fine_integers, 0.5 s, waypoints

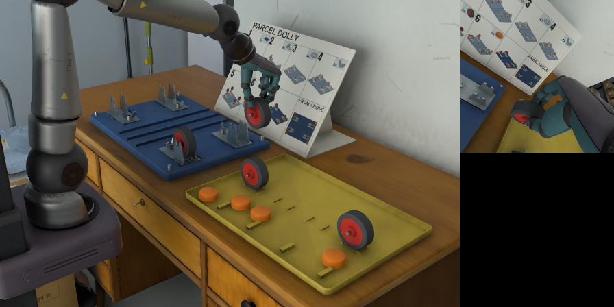R 554 -13 178, 1 0 -100, 100 -2 1, 20, tips 14 28 124, 24 63 126, 6 64 125, -10 42 56, -22 42 51. Base. Camera -258 -977 661, 54 71 -44, 80 -60 0
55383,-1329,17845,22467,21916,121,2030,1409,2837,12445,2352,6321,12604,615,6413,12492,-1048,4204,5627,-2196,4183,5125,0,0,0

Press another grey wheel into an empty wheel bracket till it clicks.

57878,9595,15593,22667,21643,176,525,1749,5480,11482,2189,4855,12114,547,5302,12052,-1069,4228,5601,-2135,4121,5168,-1,-13,2
